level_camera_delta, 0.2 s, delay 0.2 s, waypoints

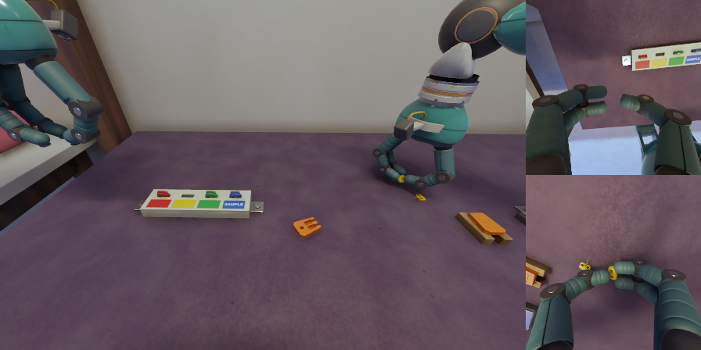R 261 231 301, 0 100 -1, -53 1 85, 4, tips 0 -12 130, 12 9 130, -12 9 130. L -239 111 220, 0 100 -1, 98 0 -18, 16, tips 0 17 130, 12 -16 130, -12 -16 130. Base. Head 0 36. Camera 243, 0 59 81, 100 0 0

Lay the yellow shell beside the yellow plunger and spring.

R498500501501487500496t500502499i500499500m500497498 L500500500500500500501t500499500i500500500m500501500 B500500500 E500499
